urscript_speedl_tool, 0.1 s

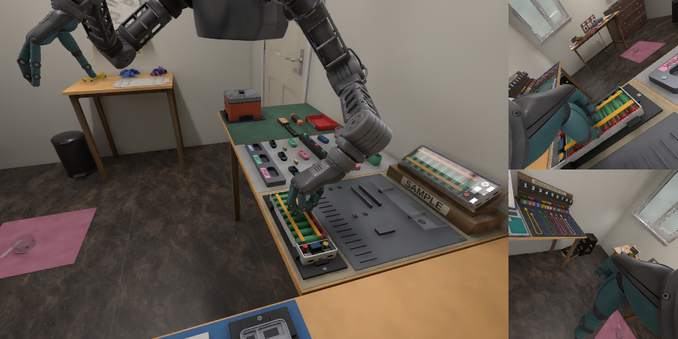R -456 118 610, 0 100 0, -69 0 -73, 96, tips 15 -12 123, 21 106 124, 4 106 125, -13 107 122. L 119 393 446, -3 100 -2, 97 3 23, 10, tips 15 -34 124, 24 -60 125, 7 -59 126, -10 -41 61. Base. Camera 431, 0 53 85, 100 0 0

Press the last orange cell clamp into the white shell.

speedl(in_tool([0.000, 0.000, 0.000, 0.00, 0.00, 0.00]), a=5) # right
rq_move(0) # right
set_thumb([0.000, 0.000, 0.000]) # right
set_index([0.000, 0.000, 0.000]) # right
set_middle([0.000, 0.000, 0.000]) # right
set_ring([0.000, 0.000, 0.000]) # right
speedl(in_tool([-0.001, 0.000, -0.011, 0.00, 0.00, 0.00]), a=5) # left
rq_move(216) # left
set_thumb([0.000, 0.010, 0.000]) # left
set_index([0.000, 0.000, 0.000]) # left
set_middle([0.000, 0.000, 0.000]) # left
set_ring([0.000, 0.000, 0.000]) # left
set_base([0.000, 0.000, 0.00])
